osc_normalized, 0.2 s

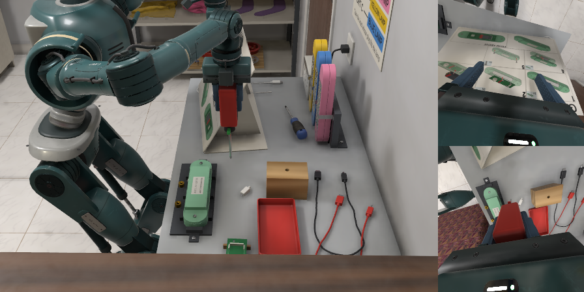R 419 -174 1023, 1 0 -100, 100 -4 1, 42. L 371 190 1027, 0 0 -100, 0 100 0, 110. Base. Camera 468 -1212 1638, -6 81 -58, 100 5 -3

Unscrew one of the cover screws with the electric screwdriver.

[-0.255, 0.063, -0.075, 0.000, 0.000, 0.000, 0.42, 0.000, 0.000, 0.000, 0.000, 0.000, 0.000, -1.00, 0.000, 0.000, 0.000]
